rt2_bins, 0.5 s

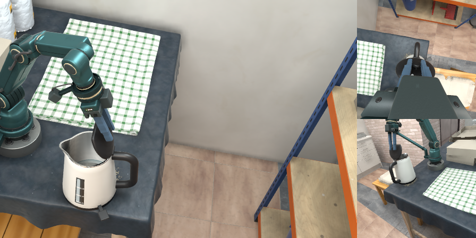R 312 -127 277, 33 3 -94, 8 -100 0, 23. Camera 432 -813 1129, 4 67 -74, 98 10 15

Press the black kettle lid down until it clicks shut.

0 98 126 101 127 126 128 191
